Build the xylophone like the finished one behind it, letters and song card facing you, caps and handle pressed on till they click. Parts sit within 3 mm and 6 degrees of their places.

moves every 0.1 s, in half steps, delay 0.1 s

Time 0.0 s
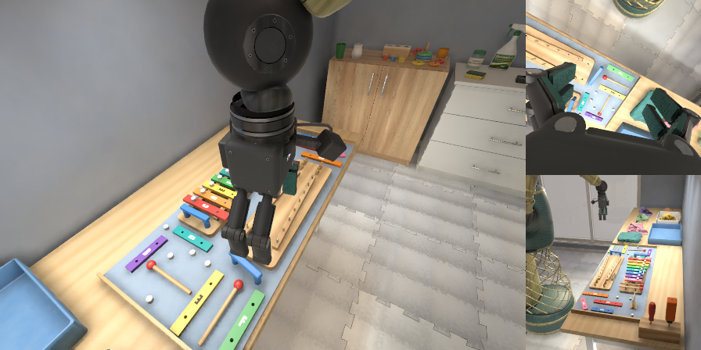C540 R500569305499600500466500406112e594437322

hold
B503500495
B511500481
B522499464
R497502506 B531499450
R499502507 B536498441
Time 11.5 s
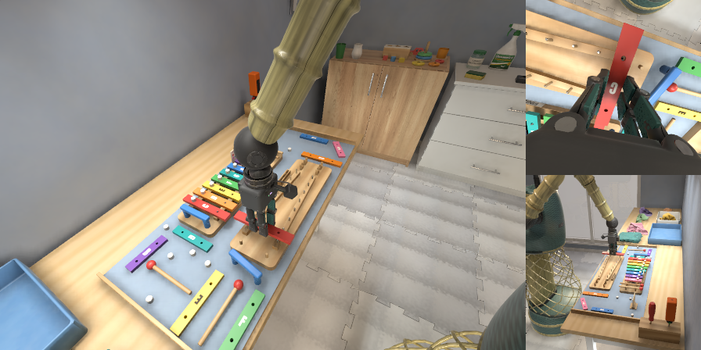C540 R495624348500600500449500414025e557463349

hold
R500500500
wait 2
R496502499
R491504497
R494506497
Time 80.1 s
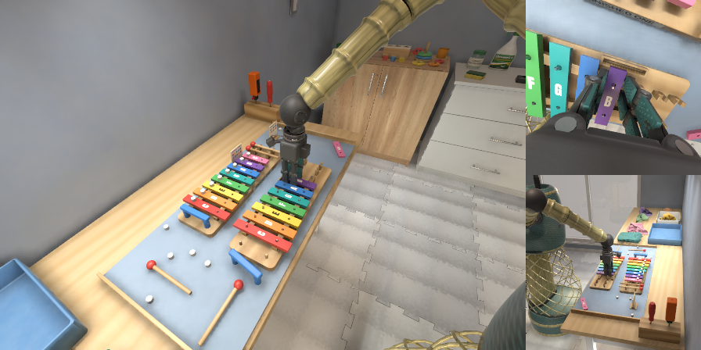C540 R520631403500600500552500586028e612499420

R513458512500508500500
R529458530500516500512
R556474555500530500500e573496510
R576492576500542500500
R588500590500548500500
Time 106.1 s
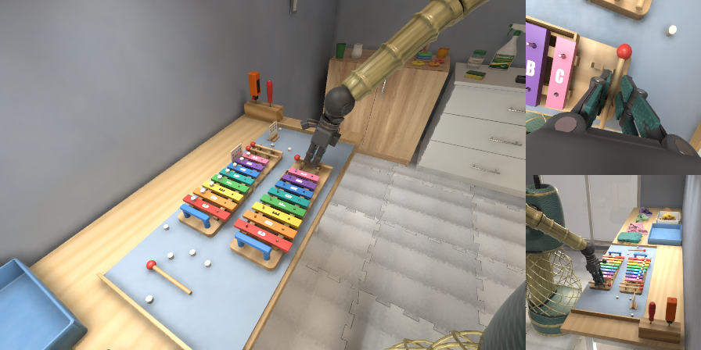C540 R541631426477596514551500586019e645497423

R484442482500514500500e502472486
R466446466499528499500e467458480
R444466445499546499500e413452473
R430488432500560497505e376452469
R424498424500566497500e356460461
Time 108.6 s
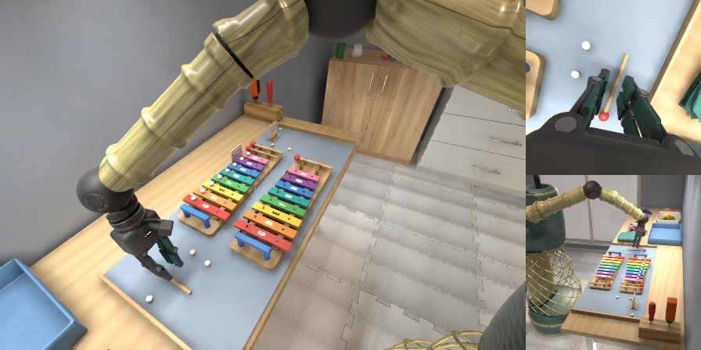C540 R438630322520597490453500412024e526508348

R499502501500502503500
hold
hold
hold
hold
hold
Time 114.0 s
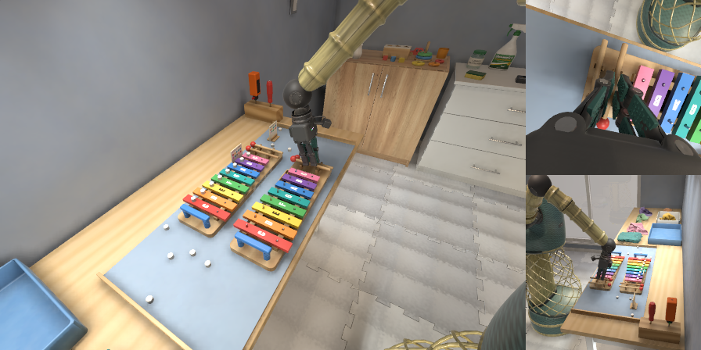C540 R537627419522597487448500414009e603483408

R500508497
R500508500
R500508500
R499510499
R500510497
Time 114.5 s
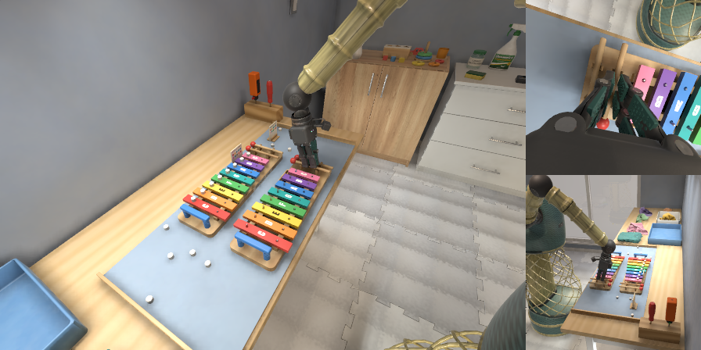C540 R537629418522597487448500415009e602484408

R500506500
R500502500
hold
hold
R500500497500500500510
hold
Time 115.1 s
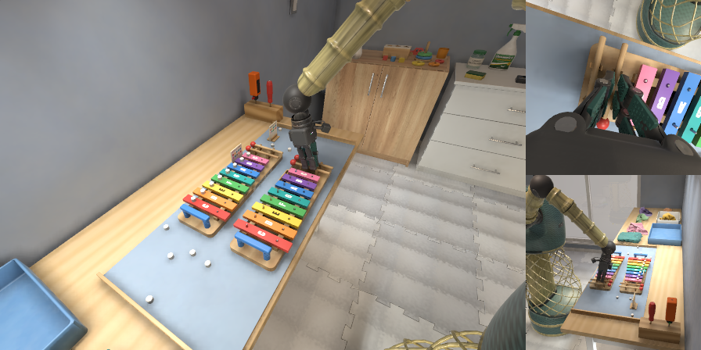C540 R537631418522597487448500415009e601485409

R500500500
hold
R500492500
R500480500
R497464506501500501500e521484498
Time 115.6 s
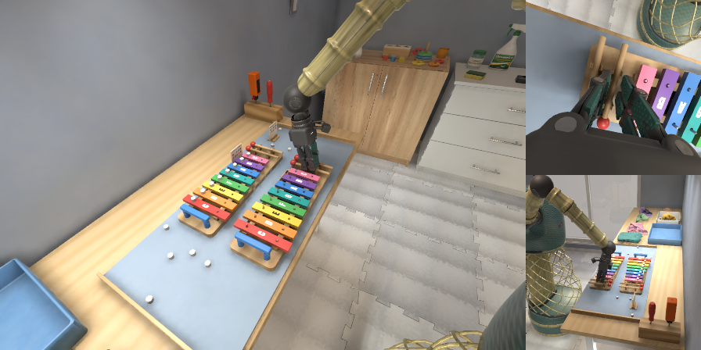C540 R537630418522597487448500415019e601484409

R492450520502500504500
R483456547504498507500
R470476579508498512500
R461494603509500517510e515526522
R456504618512500519500e512538528
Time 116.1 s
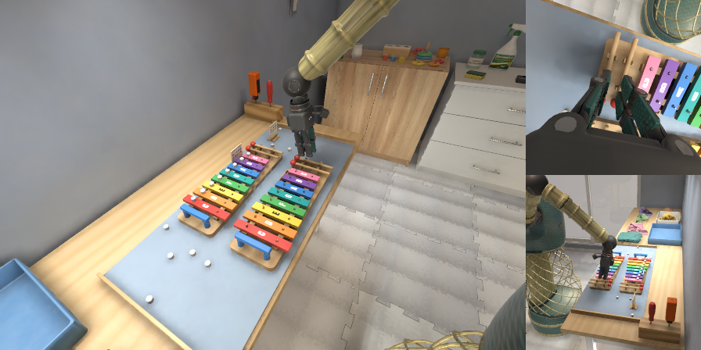C540 R533621428517598490448500414019e607482409

R459520615512498519500e502548530
R461540603511498518500e491556530
R472552577509500514500e487554526
R483544544506500508500e489538517
R492526517e492522509
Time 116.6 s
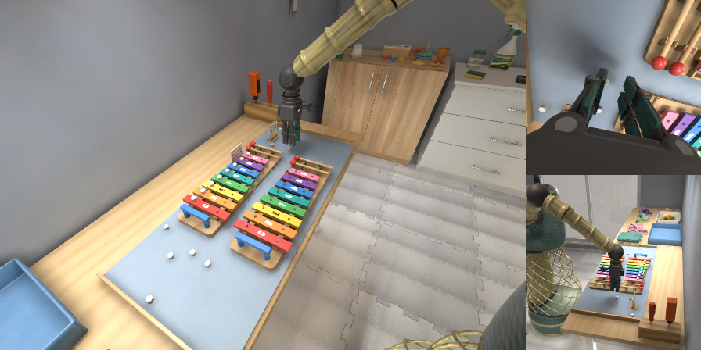C540 R523628457502600498449500414029e607495417

R497510503
R499502499
hold
hold
hold
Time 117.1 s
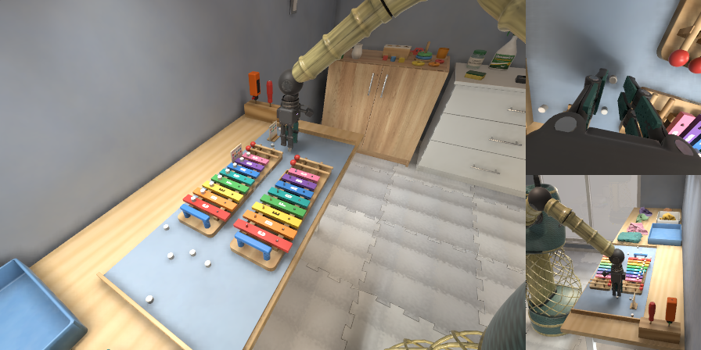C540 R522631459500600500449500414029e606498418

hold
hold
R501512499
R501524499
R500532500
R500530500
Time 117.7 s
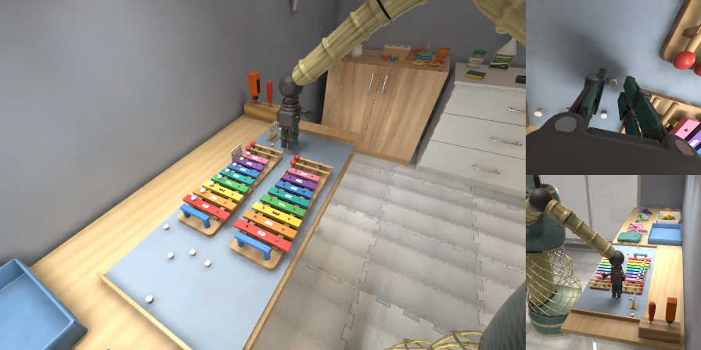C540 R522635459500600500449500414029e605499418

R501522499
R501510499
R500504500
hold
hold
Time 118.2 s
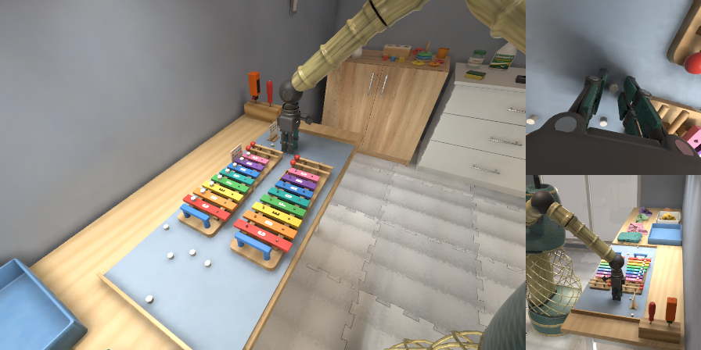C540 R522639459500600500449500414029e603502419

R500498497501500501471
hold
hold
hold
hold
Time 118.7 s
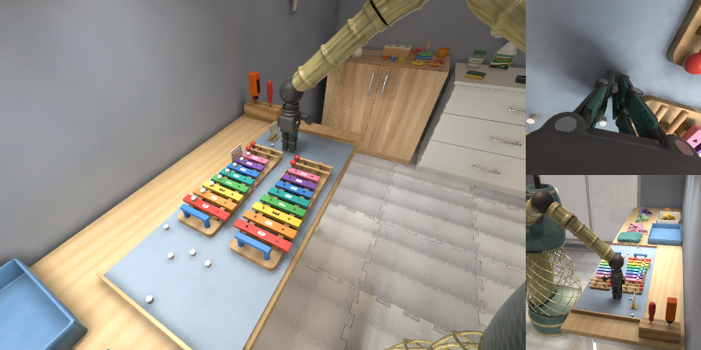C540 R522639459500600500449500414009e603502419

hold
R500486497
R500470492
R500440470e519456485
R502420448e525438476
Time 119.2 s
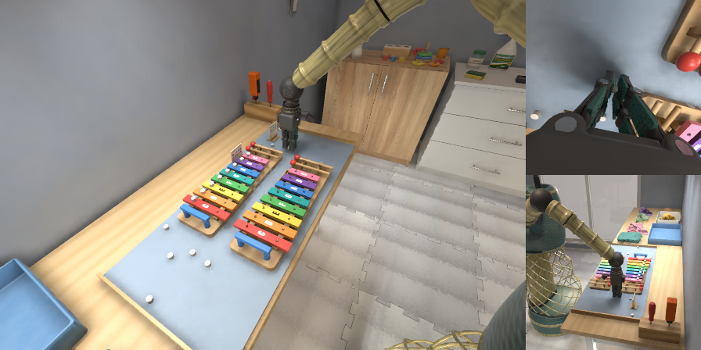C540 R522635458499600500449500414008e604500418

R503426426e519432468
R504452411e506440467
R504478405e495452468
R502492404e486460468
R504500402e480464468
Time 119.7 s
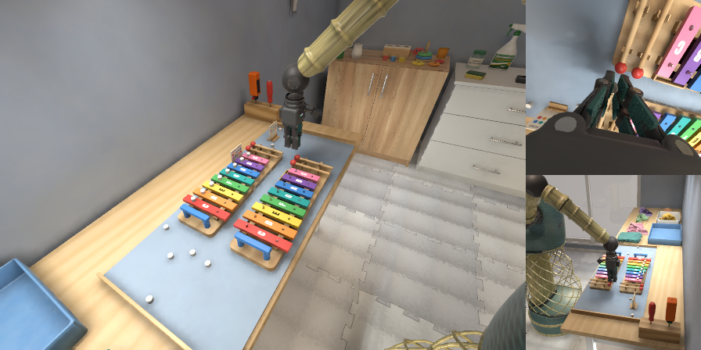C540 R523621436499600501449501414008e608483410

R504500405499500499500e478466468
R503506415e475474471
R500512429e475482477
R503518453
R501518476
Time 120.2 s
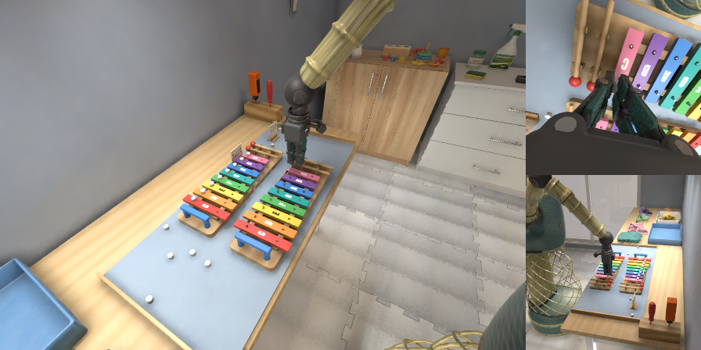C540 R524623414500600501449501414008e601474401

R501512490
hold
hold
hold
hold
hold
